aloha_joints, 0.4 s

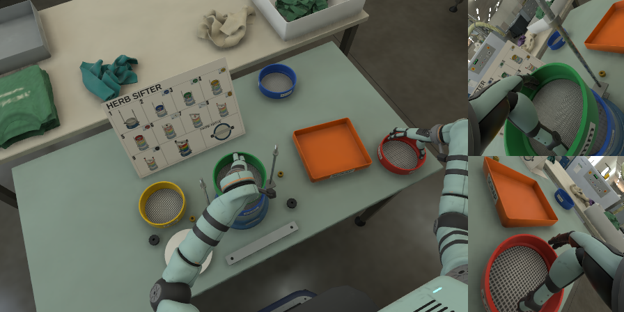R joints 24 38 42 66 82 -107 -24, 449 -576 68, -3 4 -100, 94 35 -1, 81, tips 13 -18 99, 18 97 100, 4 97 101. L joints 61 23 -41 98 66 -107 76, 536 3 197, 0 1 -100, -94 34 1, 81, tips 8 21 95, 17 -108 91, 3 -105 94. Torso joints 255. Base. Camera 195 158 1062, 43 -17 -89, -43 -90 -3
[1.061, 0.394, -0.719, 1.704, 1.150, -1.871, 1.325, 1.00, 0.008, 0.021, 0.095, 0.017, -0.108, 0.091, 0.003, -0.105, 0.094, 0.415, 0.661, 0.741, 1.152, 1.437, -1.870, -0.416, 1.00, 0.013, -0.018, 0.099, 0.018, 0.097, 0.100, 0.004, 0.097, 0.101, 0.255, 0.000, 0.000, 0.000]

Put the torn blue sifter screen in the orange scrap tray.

[1.205, 0.414, -0.646, 1.723, 1.371, -2.062, 1.438, 1.00, 0.016, 0.051, 0.061, 0.018, -0.118, 0.083, 0.002, -0.133, 0.070, 0.413, 0.584, 0.654, 1.433, 1.468, -1.987, -0.119, 1.00, 0.013, -0.017, 0.099, 0.018, 0.097, 0.100, 0.004, 0.097, 0.101, 0.255, 0.000, 0.000, 0.000]
